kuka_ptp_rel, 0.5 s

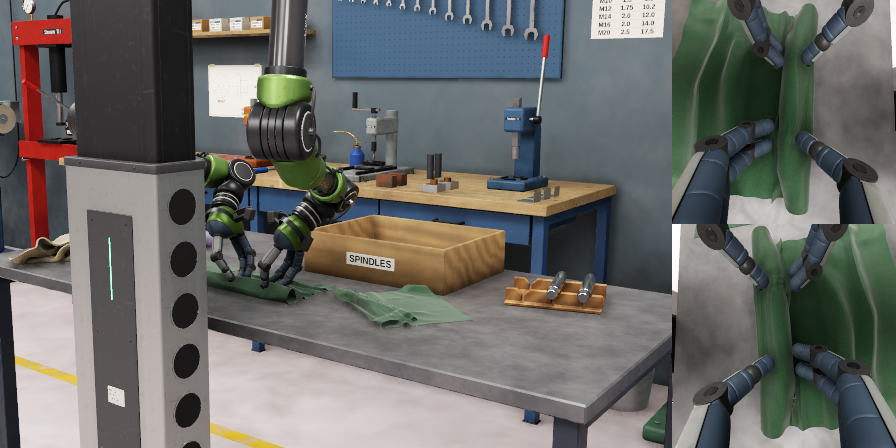R joints -20 -19 91 36 -112 13, 195 -51 33, -13 42 -90, 99 0 -14, 20, tips 0 -19 145, 12 17 146, -12 19 146. L joints -20 -19 91 36 -112 13, 197 51 33, -12 -42 -90, -99 0 13, 24, tips 0 21 145, 12 -19 146, -12 -20 146. Torso joints 839. Base. Camera -1112 -1195 458, 79 59 -17, 60 -80 0

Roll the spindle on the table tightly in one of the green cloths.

R: PTP_REL {A1 0.07, A2 -0.08, A3 1.47, A4 -1.68, A5 1.48, A6 -0.64}
R: GRIP(25.4)
R: SET_thumb({thumb_x 0.0, thumb_y -4.1, thumb_z 0.3})
R: SET_index({index_x 0.0, index_y 4.0, index_z 0.0})
R: SET_middle({middle_x 0.0, middle_y 1.0, middle_z 0.3})
L: PTP_REL {A1 0.22, A2 0.27, A3 0.84, A4 -1.14, A5 1.31, A6 -1.03}
L: GRIP(24.1)
